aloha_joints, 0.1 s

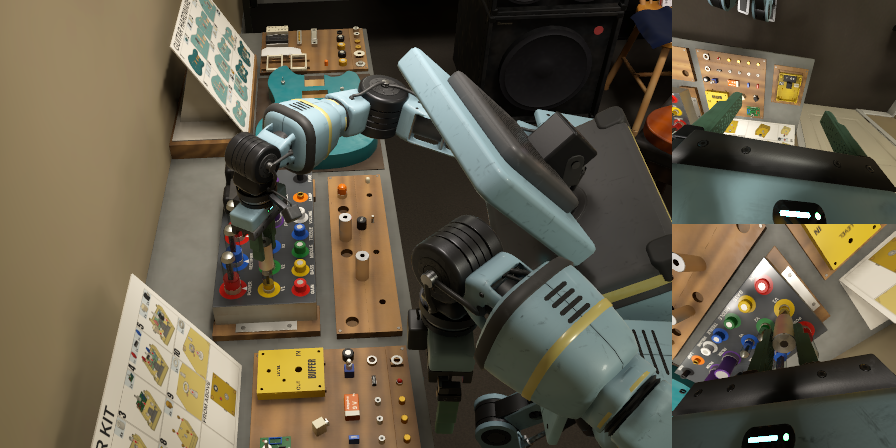R joints 133 22 -89 74 -82 97 -102, 599 -128 166, 0 0 -100, 43 90 0, 27. L joints 34 130 38 117 144 -99 45, 315 296 360, 0 0 -100, 0 100 0, 110. Torso joints 336. Base. Camera 404 811 1081, 5 -74 -67, -100 -5 -2
[0.589, 2.261, 0.668, 2.047, 2.508, -1.726, 0.794, 1.00, 2.318, 0.388, -1.560, 1.291, -1.425, 1.699, -1.780, 0.25, 0.336, 0.000, 0.000, 0.000]

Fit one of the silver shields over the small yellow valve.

[0.589, 2.261, 0.668, 2.047, 2.508, -1.726, 0.794, 1.00, 2.310, 0.390, -1.563, 1.296, -1.430, 1.691, -1.778, 0.16, 0.336, 0.000, 0.000, 0.000]
